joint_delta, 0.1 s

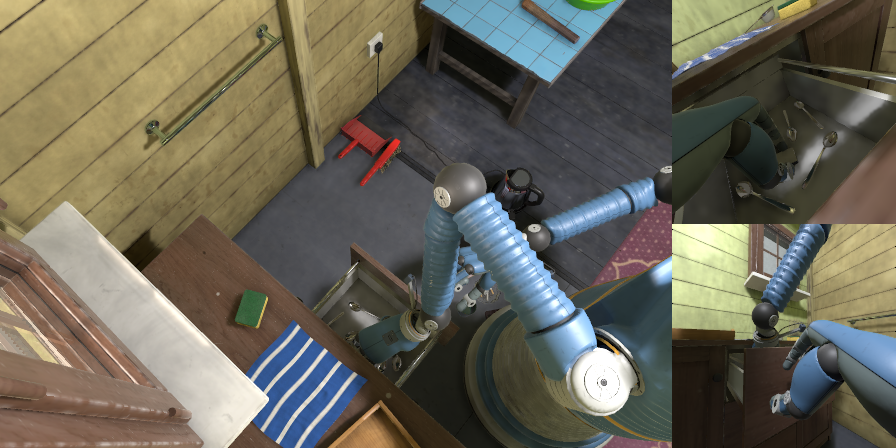R joints 38 20 93 100 -18 -5 -92, 352 307 708, -26 78 -57, 47 62 63, 40, tips 26 29 198, 27 121 200, 11 70 119, -19 65 107. L joints 103 -1 -18 129 30 40 66, 395 552 602, 17 0 -99, 0 -100 0, 15, tips 27 -47 197, 29 -102 199, 11 -72 101, -19 -69 90. Torso joints 184. Camera 155 736 2270, 35 -15 -93, -49 -87 -4

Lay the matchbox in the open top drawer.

R498500501498499498499501t500500500i499501500m500500500r500500500 L500500500500500500500485t500494499i501508498m500501501r500500500
